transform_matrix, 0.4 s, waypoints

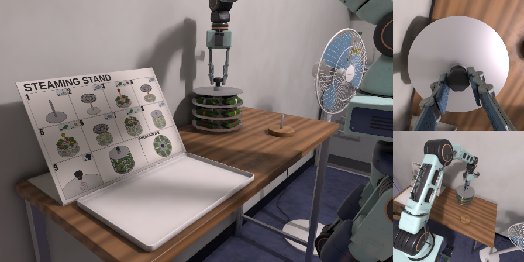R 610 -132 202, 0 1 -100, -89 -46 0, 34. Base. Camera 11 917 379, 53 -79 -31, -83 -56 1
matrix: 0.456 -0.890 0.000 0.610 -0.890 -0.456 0.007 -0.132 -0.006 -0.003 -1.000 0.202; gripper: 0.034
base: 0.000 0.000 0.000

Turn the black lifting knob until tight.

matrix: -0.360 -0.933 0.001 0.611 -0.933 0.360 0.002 -0.131 -0.002 0.000 -1.000 0.203; gripper: 0.028
